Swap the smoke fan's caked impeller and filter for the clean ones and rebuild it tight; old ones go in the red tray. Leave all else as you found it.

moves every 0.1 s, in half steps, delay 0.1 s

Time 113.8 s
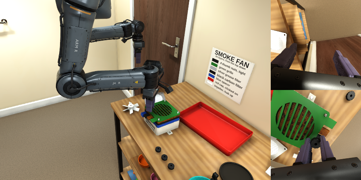C533 R519639433500600500461500408025e447576392 L504623544500600500487500599094e421571507

R532498385499596498500
R530500386500596500500
R532498385498596501500
R532500385497594499500
R532508385497594499500
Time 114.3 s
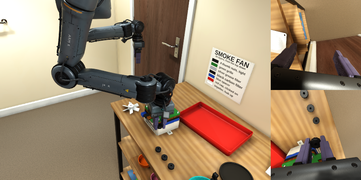C533 R528639398500600501401500485025e441574405 L504623545500600500487500599094e421571507

R531536383500596500500
R532566385500596500500
R532584390497596499500
R528590400497596499500
R520578431497596499500
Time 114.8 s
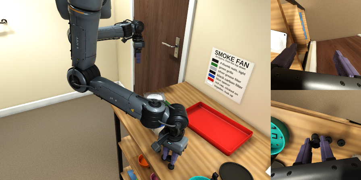C533 R535655367500600501428499570025e455578404 L504623544500600500487500599094e421571507

R512560465497592499500
R506540488500578500500
R504522498500560500512
R504508503500534500500
hold
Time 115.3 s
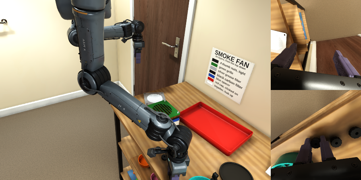C533 R537667360500600501492499600025e464580402 L504623544500600500487500599094e421571507

R502500499
hold
hold
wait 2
R500476500
R500450504498500501497
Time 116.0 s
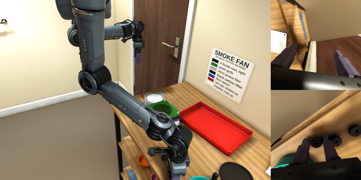C533 R538667360500600501494499600037e465580403 L504623544500600500487500599094e421571507

R493428523500496500500
R486416546500490500500
R478412575500486500500
R472416595500482500500
R471438607501478502500
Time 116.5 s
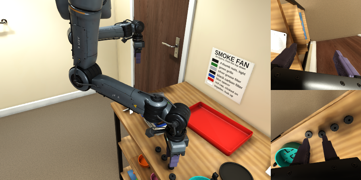C533 R535647369500600499487501599034e453578407 L504623544500600500487500599094e421571507

R469462608501478502500
R472482609502478499500
R470496609502478499500
R470500609501478502500
R470502605501480502500
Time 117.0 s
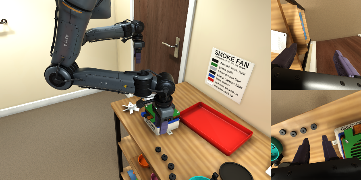C533 R527637399501600499468501595034e436573398 L504623544500600500487500599094e421571507

R475502587502482499500
R481502562502486499500
R489502534
hold
hold
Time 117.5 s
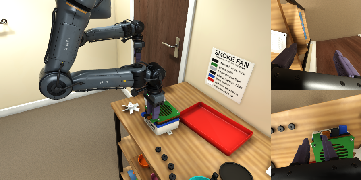C533 R521637418501600499455501589034e438572384 L504623544500600500487500599094e421571507

R500500500
R500502500
R500510500
R502522499500498500500
R502532499
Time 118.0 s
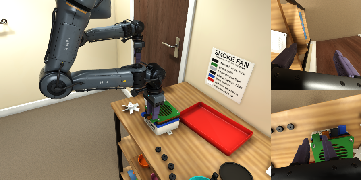C533 R521638419500600500455500589034e438572385 L504623544500600500487500599094e421571507

R500536500
R500528500
R501516502
hold
hold
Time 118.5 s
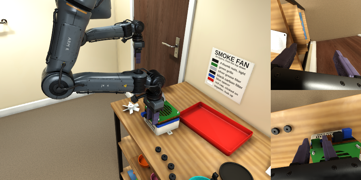C533 R521646419500600500454500589034e439572385 L504623544500600500487500599094e421571507

R500500500500500500467
hold
hold
hold
hold
hold
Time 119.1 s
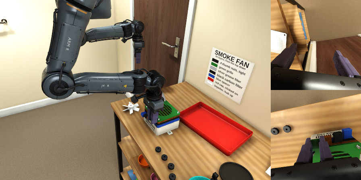C533 R521646419500600500454500589021e439572385 L504623544500600500487500599094e421571507

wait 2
R499478498
R501456497
R507452488
R518460474
R538476444
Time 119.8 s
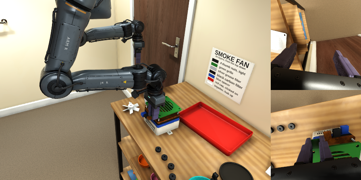C533 R522637417500600500454500589021e438572385 L504623544500600500487500599094e421571507

R556494418
R563508404
R566522400
R567552398
R565580403
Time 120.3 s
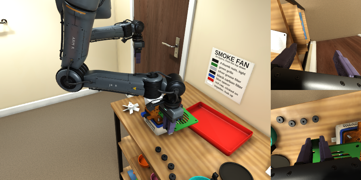C533 R538639393500600500454500589021e446576402 L504623544500600500487500599094e421571507

R551594425
R533594449
R517582474
R505564491e523502493
R501540497
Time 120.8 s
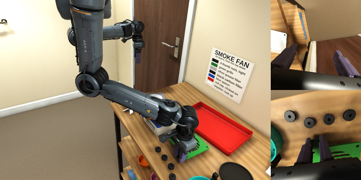C533 R547661379500600500454500589021e463580399 L504623544500600500487500599094e421571507

R501522502500500500512
R502508499
hold
hold
hold
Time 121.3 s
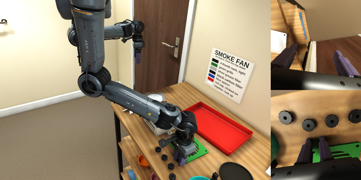C533 R547667379500600500454500589026e465580399 L504623544500600500487500599094e421571507

hold
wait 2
R500476500
R497448504
R487426519
R473416541
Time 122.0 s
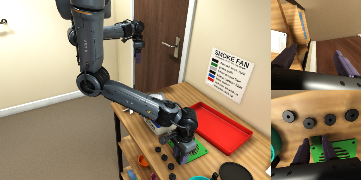C533 R547661379500600500454500589033e463580400 L504623544500600500487500599094e421571507

R457412569
R444416586
R437440596
R437468596
R440486597
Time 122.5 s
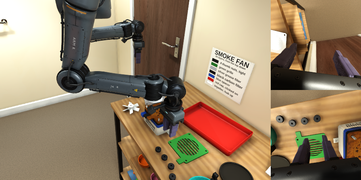C533 R535640398500600500454500589033e445576399 L504623544500600500487500599094e421571507

R440498597
R443512589
R450524577
R467538551
R485544525
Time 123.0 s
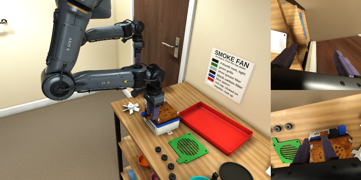C533 R520640422500600499454501589033e440572382 L504623544500600500487500599094e421571507

R494534510
R496520502500500500467
R500508500
hold
hold
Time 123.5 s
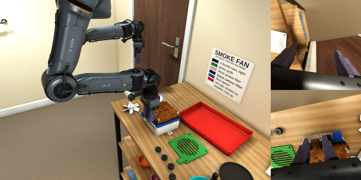C533 R518648425500600499454500589033e441573381 L504623544500600500487500599094e421571507

hold
hold
hold
hold
R500480500
R500460500
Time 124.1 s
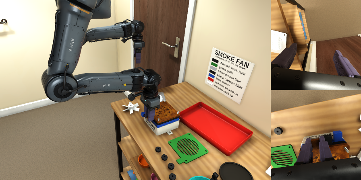C533 R518648425500600500454500589021e441573382 L504623544500600500487500599094e421571507

R500454500
R504458498
R527474492
R559492485502496499500
R589500478502494499500
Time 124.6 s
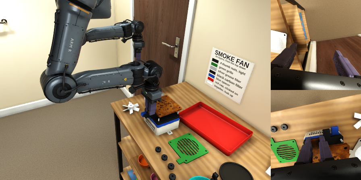C533 R519638425500600499454500589021e442573381 L504623544500600500487500599094e421571507

R606500472500494500500
R616500469500494500500
R616498469499494498500
R614498470499492498500
R613500468499492498500
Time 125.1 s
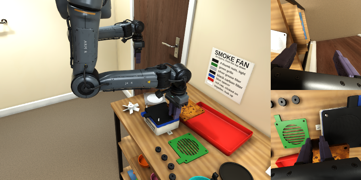C533 R549638417500600501449499586021e460579397 L504623544500600500487500599094e421571507

R616504469499494498500
R616512469499494498500
R616542469500494500500
R612570469500494500500
R594572473499494498500
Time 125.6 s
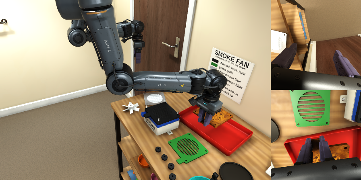C533 R580643409499600500443499582021e491578401 L504623544500600500487500599094e421571507

R568558479500496496500
R535534490501498497500
hold
hold
hold
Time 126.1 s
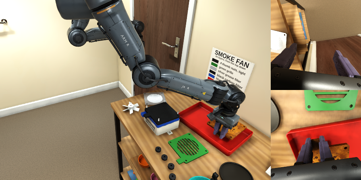C533 R596655405500600500441500580021e510571400 L504623544500600500487500599094e421571507

hold
hold
R497520499
R496540500500502500500
R496544500
